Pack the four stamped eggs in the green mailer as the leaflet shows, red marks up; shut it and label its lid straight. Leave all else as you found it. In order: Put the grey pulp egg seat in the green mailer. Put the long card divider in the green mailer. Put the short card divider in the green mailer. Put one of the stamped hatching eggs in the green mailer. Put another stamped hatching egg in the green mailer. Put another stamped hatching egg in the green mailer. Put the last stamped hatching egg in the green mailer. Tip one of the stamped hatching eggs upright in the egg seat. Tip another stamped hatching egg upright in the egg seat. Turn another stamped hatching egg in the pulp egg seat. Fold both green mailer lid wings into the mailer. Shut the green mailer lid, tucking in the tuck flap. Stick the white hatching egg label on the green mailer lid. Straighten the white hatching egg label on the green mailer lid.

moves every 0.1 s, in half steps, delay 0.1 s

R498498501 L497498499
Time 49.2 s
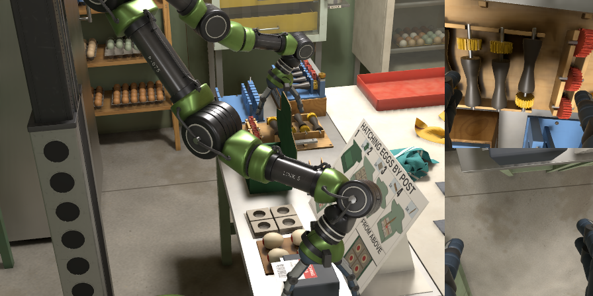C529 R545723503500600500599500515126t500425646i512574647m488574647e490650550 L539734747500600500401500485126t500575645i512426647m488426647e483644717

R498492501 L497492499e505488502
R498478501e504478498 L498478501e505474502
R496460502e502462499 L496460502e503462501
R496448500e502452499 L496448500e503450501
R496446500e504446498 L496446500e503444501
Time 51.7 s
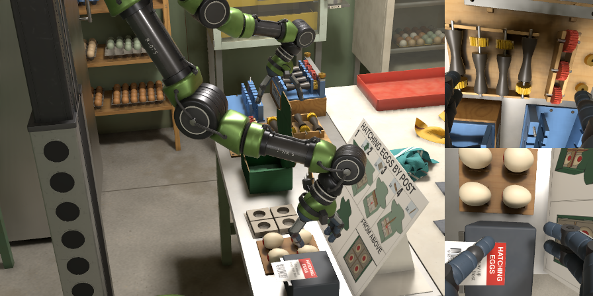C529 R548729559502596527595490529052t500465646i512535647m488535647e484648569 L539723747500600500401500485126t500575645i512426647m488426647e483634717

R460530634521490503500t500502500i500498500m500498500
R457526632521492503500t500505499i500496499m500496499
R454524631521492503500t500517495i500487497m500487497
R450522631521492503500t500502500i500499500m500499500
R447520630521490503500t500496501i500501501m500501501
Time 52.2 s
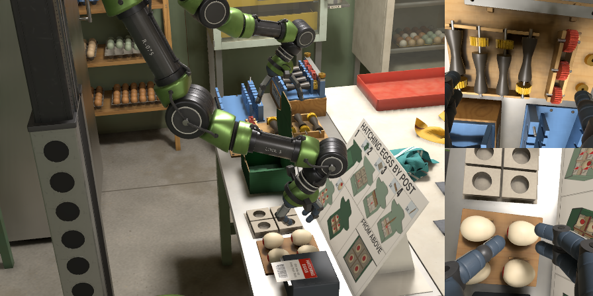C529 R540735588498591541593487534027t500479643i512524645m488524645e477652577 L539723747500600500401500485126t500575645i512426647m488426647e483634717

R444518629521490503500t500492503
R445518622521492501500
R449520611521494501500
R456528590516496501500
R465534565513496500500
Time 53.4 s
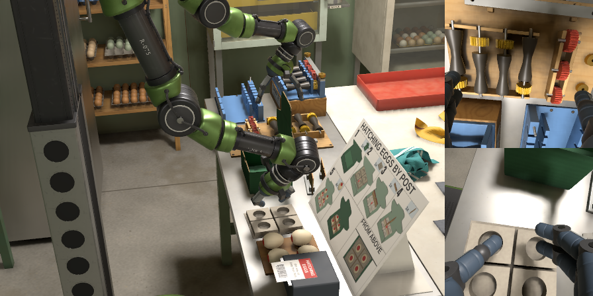C529 R526744622493582557591481538038t500472646i512527646m488527646e469655585 L539723747500600500401500485126t500575645i512426647m488426647e483633717

R496498497 L494496496
hold
hold
hold
R496518497501500502500
R495536498501498502500
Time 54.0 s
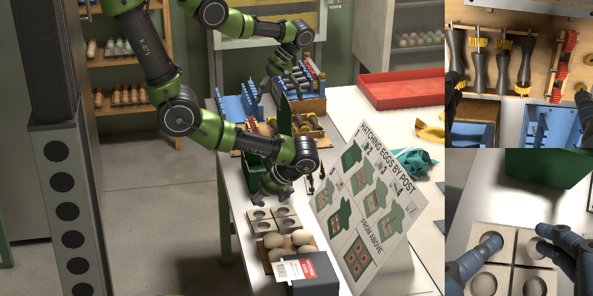C529 R525744622493582557591481538038t500472646i512527646m488527646e469655585 L538722747500600500401500485126t500575645i512426647m488426647e482634716

R495548498
R497546499
R497534499500500500500
R497524499
hold
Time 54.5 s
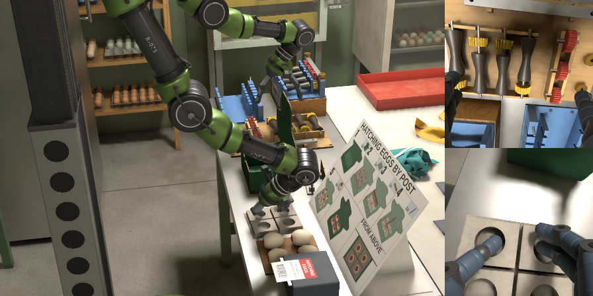C529 R525752622492582557591482538038t500472646i512527646m488527646e476652586 L539722747500600500401500485126t500575645i512426647m488426647e482634716

Rt500504500i500497500m500497500
Ri500496500m500496500
Rt500504500i500496500m500501500
Ri500496500m500501500
Rt500503501i500496500
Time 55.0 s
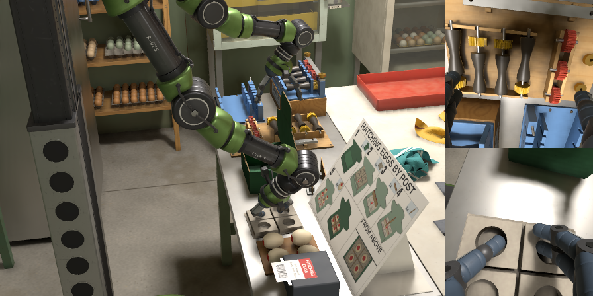C529 R525753622491582557591483538032t500476645i512524646m488526647e478651586 L538722747500600500401500485126t500575645i512426647m488426647e483634716

Rt500499501i500499500m500498500
Rt500502499i500497499m500494499
Rt500506498i500494498m500490498
Rt500508497i500493498m500489497
R497504499t500509497i500494498m500488497
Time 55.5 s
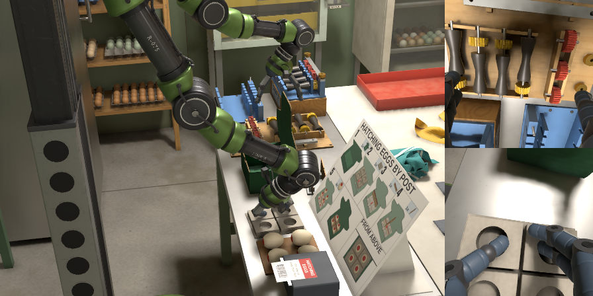C529 R525753622492582557591482538024t500481643i512518645m488527647e478651586 L538722747500600500401500485126t500575645i512426647m488426647e483634716

Ri500496499m500488497
Ri500498500
Rt500508498m500487497
hold
R497502499
R497498499
R497490499
R497472504500506500500
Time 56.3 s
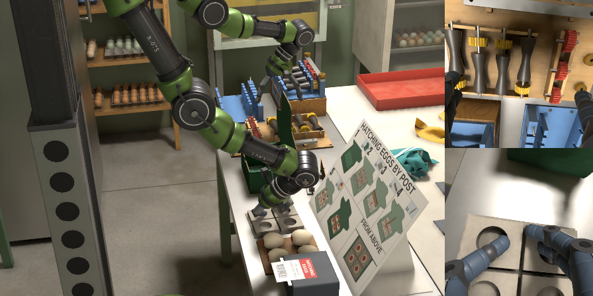C529 R525753622492582557591482538022t500482643i512516645m488526646e478652586 L538722747500600500401500485126t500575645i512426647m488426647e483634716

R495454507500514500500t500506498i500498499m500488497
R485446514500528500500t500502500i500501501m500491498
R477448521500538500500t500501500i500502501m500492498
R472456528500544500500t500503500m500491498
R471462531500546500500t500505499i500499500
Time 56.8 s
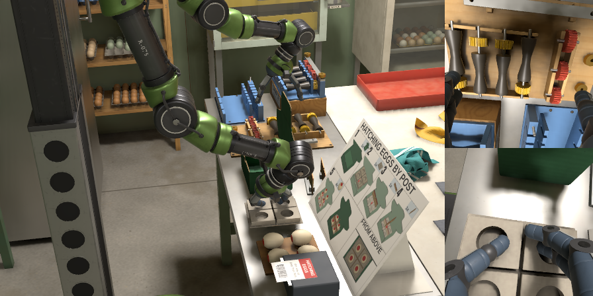C529 R524745624500582557595482526023t500480644i512515645m488526647e464656585 L538722747500600500401500485126t500575645i512426647m488426647e482634716

R472468532500548500500t500507498m500490498
R473468536500548500500t500509497i500497499
R474466538500548500500t500510497i500497499m500488497
R478464540499548498500t500507497i500498499m500489497
R481462543501548497500t500505498i500501500
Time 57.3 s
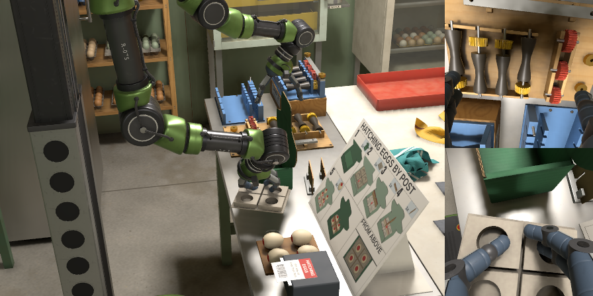C529 R519738632520583553598482491021t500482644i512514644m488527647e446659582 L538722747500600500401500485126t500575645i512426647m488426647e483634716

R484460544500548496500t500504499m500490498
R487460545500548496500t500503500i500503501m500491498
R491464545498548496500t500504499i500501501m500490498
R495468543498548496500t500504499i500502501m500492498
R498474539498546496500t500503499m500493498
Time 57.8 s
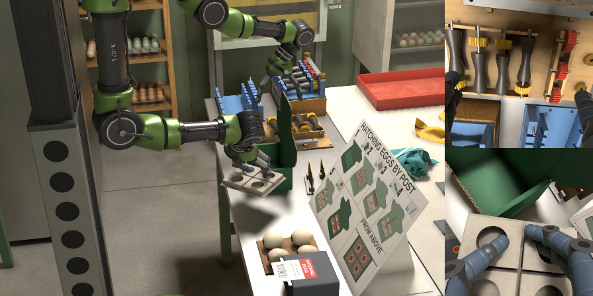C529 R516730641539583540588480457023t500480645i512515645m488526647e433659577 L538722747500600500401500485126t500575645i512426647m488426647e483634716

R501480538498546496500i500502500
R503488537499548498500
R504494538500548500500
R505498540502548499500m500494499
R504504543504548498500
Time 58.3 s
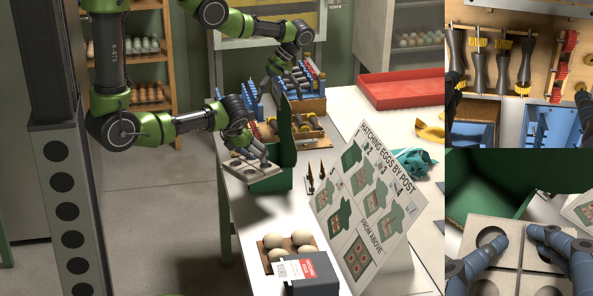C529 R517726650551583522567477430024t500480645i512517645m488526647e432658574 L538722747500600500401500485126t500575645i512426647m488426647e483634716

R504506547506548499500
R501510555509546500500
R499510559511542499500
R498508544509530500500
hold
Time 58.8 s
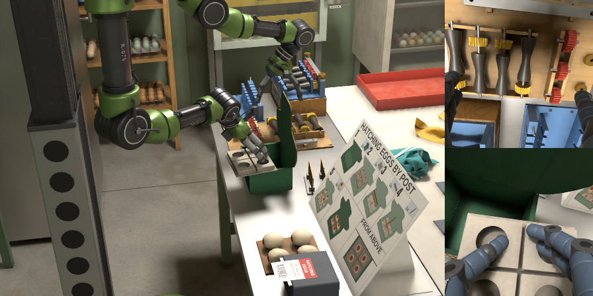C529 R518728660557582506539480410024t500480645i512517645m488526647e438659577 L538722747500600500401500485126t500575645i512426647m488426647e483634716

hold
hold
R496498497
hold
R499500503
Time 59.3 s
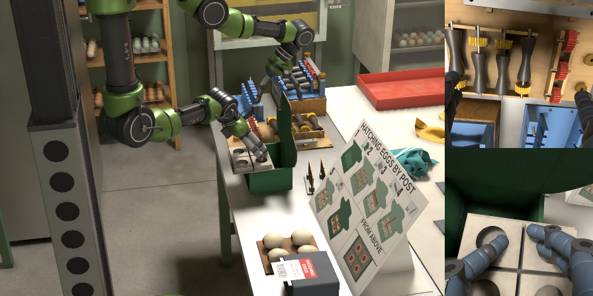C529 R518728663557582504532482407024t500480645i512517645m488526647e440659579 L538722747500600500401500485126t500575645i512426647m488426647e483634716

R513502521
R527504540499500498500
R540504556496500497500
R542504562
R542504562496500497500
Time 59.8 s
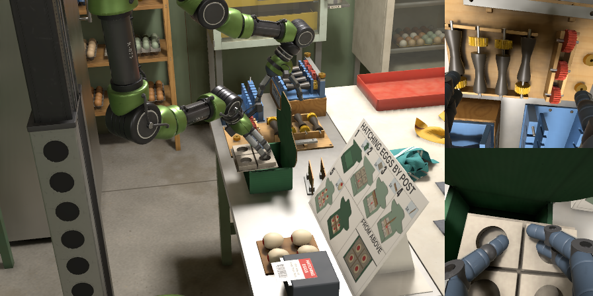C529 R522729669558582504532481407024t500480645i512517645m488526647e444659584 L538722747500600500401500485126t500575645i512426647m488426647e483634716

R538506557t500505499i500499500m500492498
R527508540499500498500t500504499m500493498 L496496497
R514510520
R504510504
R501512497
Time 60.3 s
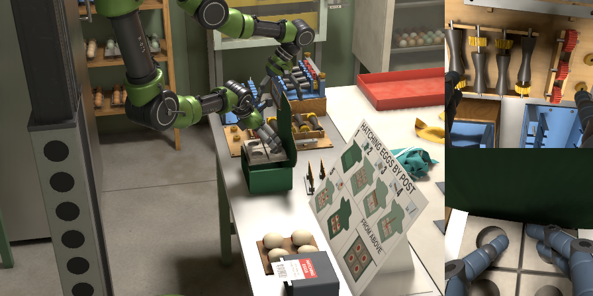C529 R530731680559581502532479408024t500480645i512516645m488526647e453657596 L538722747500600500401500485126t500575645i512426647m488426647e482634716

R501518497
R498530496
R497548499
R497566499t500504499
R497576499t500504499i500498500m500496500
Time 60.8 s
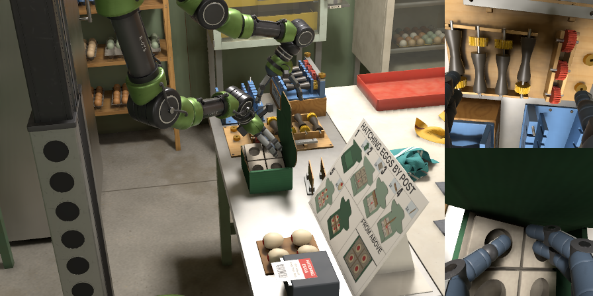C529 R530737680559581502532479408019t500483644i512516645m488521646e454657598 L538722747500600500401500485126t500575645i512426647m488426647e482634716

R496578497t500496501i500503501m500500501
R496562497t500495502m500500502
R498540496i500503501m500500501
R499498498
hold
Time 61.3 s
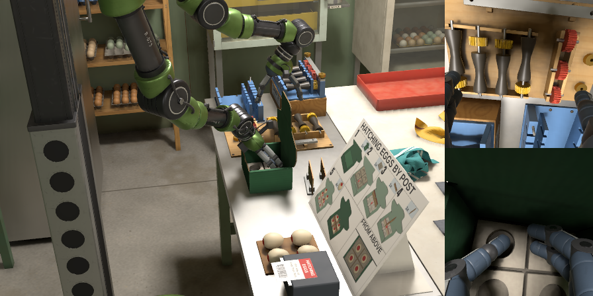C529 R531750680560580502532479408021t500481645i512518646m488520646e459654604 L538722747500600500401500485126t500575645i512426647m488426647e482634716

hold
hold
hold
Rt500499500i500501500m500501501
Rt500491500i500509500m500510501
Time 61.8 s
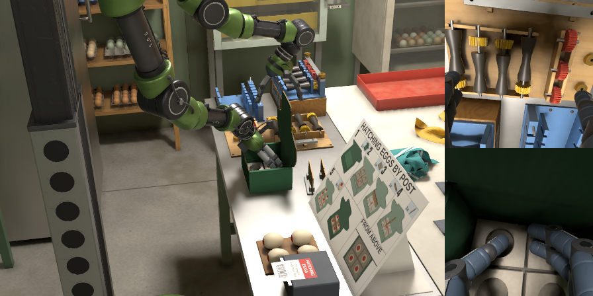C529 R530750680559581502532479408022t500480646i512519646m488519646e459654604 L538722747500600500401500485126t500575645i512426647m488426647e482634716

Rm500511501
Rt500492500m500512501
Rt500495500m500507500
Rm500501499
Rt500500499m500498499
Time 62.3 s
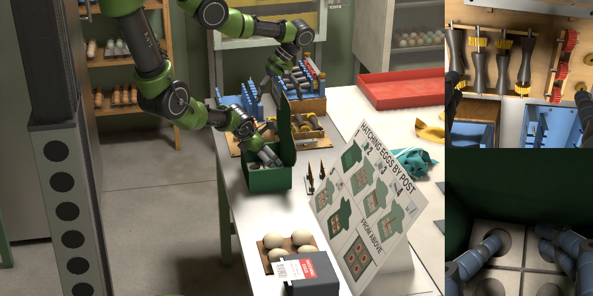C529 R530750680559581502532479408041t500471646i512527646m488530647e459655604 L538722747500600500401500485126t500575645i512426647m488426647e482634716

R496492497t500501500
R496484497m500498500
R497464499
R499438498
R498416496
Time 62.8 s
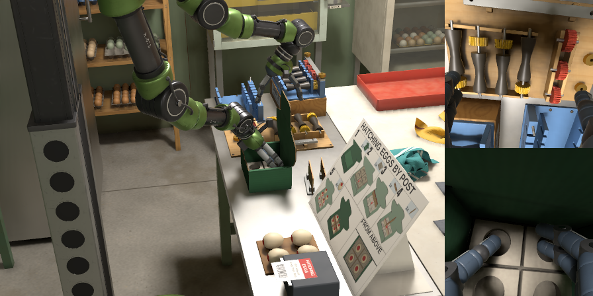C529 R530747680559581502532479408040t500471646i512528646m488528646e458655602 L538722747500600500401500485126t500575645i512426647m488426647e482634716

R498404496
R483406493
R461412493
R434428489
R414442485
